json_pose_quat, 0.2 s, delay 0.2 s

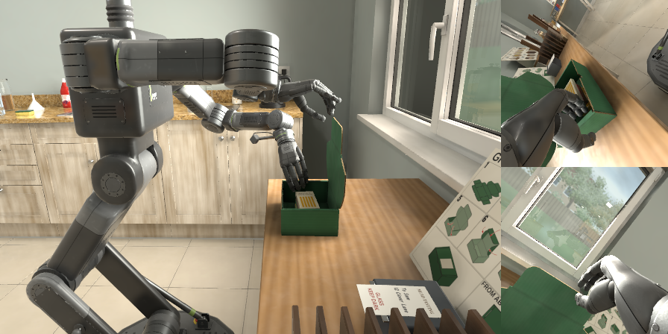R 517 20 1077, 67 -3 -74, 74 -3 67, 11, tips 15 30 124, 21 56 126, 4 56 125, -12 57 122, -28 90 109. L 443 154 825, 31 -1 -95, 3 100 0, 41, tips 15 -19 124, 21 -75 125, 4 -75 125, -12 -76 122, -27 -77 109. Base. Camera 373 -920 1216, -6 95 -29, 100 6 -3
{"right": {"position": [0.517, 0.020, 1.077], "rotation": [0.258, 0.674, 0.646, 0.249], "gripper": 0.011, "thumb": [0.015, 0.030, 0.124], "index": [0.021, 0.056, 0.126], "middle": [0.004, 0.056, 0.125], "ring": [-0.012, 0.057, 0.122], "little": [-0.028, 0.090, 0.109]}, "left": {"position": [0.443, 0.154, 0.825], "rotation": [0.157, 0.017, 0.988, -0.003], "gripper": 0.041, "thumb": [0.015, -0.019, 0.124], "index": [0.021, -0.075, 0.125], "middle": [0.004, -0.075, 0.125], "ring": [-0.012, -0.076, 0.122], "little": [-0.027, -0.077, 0.109]}, "base": [0.000, 0.000, 0.000]}

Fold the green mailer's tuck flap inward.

{"right": {"position": [0.517, 0.019, 1.078], "gripper": 0.000, "thumb": [0.015, 0.037, 0.124], "index": [0.021, 0.051, 0.126], "middle": [0.004, 0.051, 0.125], "ring": [-0.012, 0.052, 0.122]}, "left": {"position": [0.442, 0.153, 0.825], "gripper": 0.028, "thumb": [0.015, -0.026, 0.124], "index": [0.021, -0.069, 0.125], "middle": [0.004, -0.067, 0.125], "ring": [-0.012, -0.067, 0.122], "little": [-0.027, -0.068, 0.109]}}
